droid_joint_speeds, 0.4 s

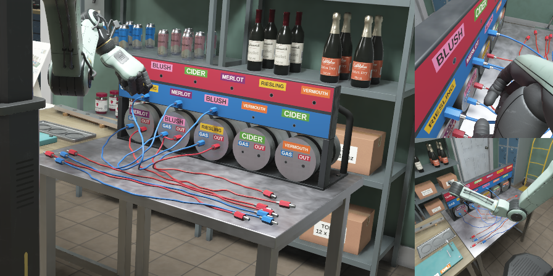R joints -36 24 91 -40 -108 123, 631 215 194, 48 14 -87, -1 -99 -16, 12, tips 22 35 129, 23 79 131, 8 52 89, -13 49 79. Torso joints 758. Base. Camera -860 -985 558, 82 51 -25, 54 -84 7

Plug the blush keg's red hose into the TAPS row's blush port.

[0.21, -0.38, 0.54, 0.11, -0.04, 0.06, 0.90, 0.000, 0.000, 0.000, 0.000, 0.000, 0.000, 0.000, 0.000, 0.000, 0.000, 0.000, 0.000, 0.000, 0.000, 0.000, 0.000]
